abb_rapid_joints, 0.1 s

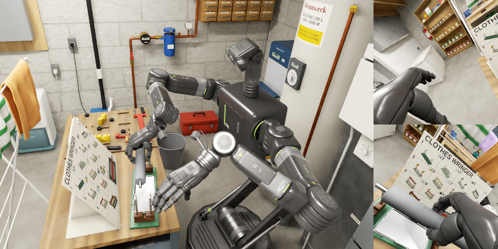R joints 110 10 -92 93 67 -94 96, 517 26 194, 1 0 -100, 97 -25 1, 34, tips 15 22 125, 24 70 126, 6 70 125, -10 43 56, -22 41 51. L joints 93 72 -62 124 54 -83 59, 496 332 272, 34 7 -94, -92 -18 -34, 96, tips 15 12 123, 21 -106 124, 4 -106 125, -13 -107 122, -28 -104 102. Torso joints 244. Base. Camera 682 844 881, -34 -77 -54, -92 38 3
T_ROB_R: MoveAbsJ [109.8,10.2,-91.9,92.9,67.3,-94.2,95.8], vmax, fine, tool0;
T_ROB_R: g_MoveTo 33.5;
T_ROB_R: Set_thumb [15.1,21.7,124.6];
T_ROB_R: Set_index [24.2,69.9,125.6];
T_ROB_R: Set_middle [5.8,70.4,125.1];
T_ROB_R: Set_ring [-9.9,43.3,55.6];
T_ROB_R: Set_little [-21.7,41.5,51.2];
T_ROB_L: MoveAbsJ [92.8,72.1,-62.3,124.4,53.8,-83.2,59.1], vmax, fine, tool0;
T_ROB_L: g_MoveTo 96.0;
T_ROB_L: Set_thumb [15.1,12.0,123.1];
T_ROB_L: Set_index [21.1,-105.7,124.2];
T_ROB_L: Set_middle [4.0,-106.2,125.3];
T_ROB_L: Set_ring [-12.5,-106.9,121.5];
T_ROB_L: Set_little [-28.1,-104.4,102.2];
Set_torso [244.1];
Set_base [0.0,0.0,0.0];

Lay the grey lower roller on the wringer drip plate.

T_ROB_R: MoveAbsJ [109.5,8.0,-91.3,91.3,67.7,-94.9,96.5], vmax, fine, tool0;
T_ROB_R: g_MoveTo 18.6;
T_ROB_R: Set_thumb [18.0,50.7,115.5];
T_ROB_R: Set_index [21.7,54.6,121.6];
T_ROB_R: Set_middle [5.3,58.2,121.0];
T_ROB_R: Set_ring [-10.0,42.7,55.7];
T_ROB_R: Set_little [-21.0,40.9,51.7];
T_ROB_L: MoveAbsJ [92.8,72.0,-62.3,124.5,53.8,-83.3,59.2], vmax, fine, tool0;
Set_base [0.0,-0.1,0.0];
